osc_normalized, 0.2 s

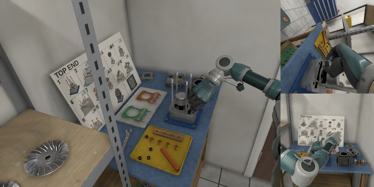R 339 -453 885, 53 11 -84, 4 99 15, 0, tips 17 36 106, 19 53 108, 6 44 67, -10 41 60, -22 40 54. Base. Camera 206 216 1443, 41 -72 -57, -90 -43 -10

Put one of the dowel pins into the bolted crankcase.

[0.033, -0.028, -0.027, -0.003, 0.000, 0.074, 0.99, 0.000, 0.000, 0.000, 0.000, 0.000, 0.000, 0.000, 0.000, 0.000, 0.000, 0.000, 0.000, 0.000, 0.000, 0.000, 0.000, 0.000, 0.000]
